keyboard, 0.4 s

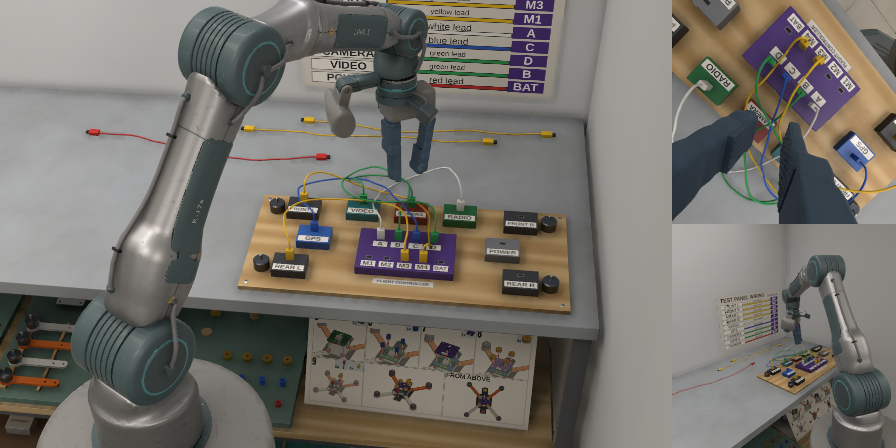R 76 1053 1361, 2 99 -17, -93 -5 -37, 26. Base. Camera 1964, -2 65 76, 100 3 0

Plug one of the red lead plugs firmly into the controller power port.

> a42 f2 w58 k13 q18 l7 z3
